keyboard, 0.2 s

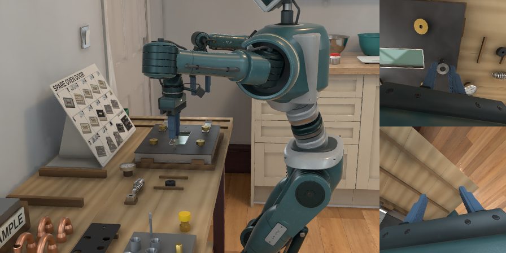R 35 430 1997, -1 100 0, 72 1 69, 70. L -60 456 1494, -1 100 -1, -32 -1 -95, 25. Base. Camera 558, -1 28 96, 100 2 0

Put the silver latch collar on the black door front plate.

L> f3 w1 x9
